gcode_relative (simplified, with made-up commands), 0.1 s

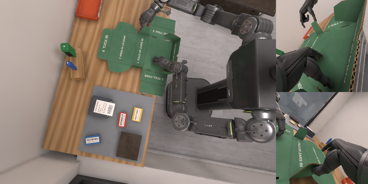R 539 -360 921, 34 41 -85, 54 65 53, 39, tips 14 4 105, 13 76 105, 5 37 62, -8 34 56, -18 33 51. L 409 -163 833, 12 -2 -99, -73 67 -11, 81, tips 11 9 104, 17 -85 106, 2 -85 104, -10 -86 102, -23 -84 88. Base. Camera 564 171 1865, -1 -13 -99, -100 -6 2

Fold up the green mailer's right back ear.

T1 G91 G1 X3.1 Y14.4 Z-5.2 A-0.8 B0.6 C1.8 S37.8
T2 G91 G1 X0.6 Y-0.2 Z-0.4 A0.3 B1.2 C0.1 S77.7
